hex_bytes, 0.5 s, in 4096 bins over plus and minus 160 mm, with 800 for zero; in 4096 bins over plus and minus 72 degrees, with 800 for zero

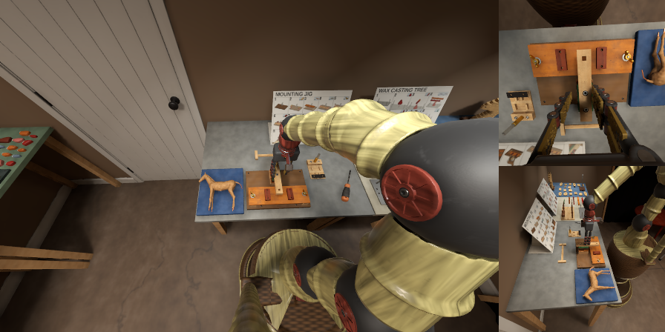R 141 667 378, 0 100 0, -100 0 -4, 44. Base. Head 0 58. Camera 805, 0 85 52, 100 0 0

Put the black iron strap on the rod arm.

74C2F38A27FF7FF7FF5CA800800800800800
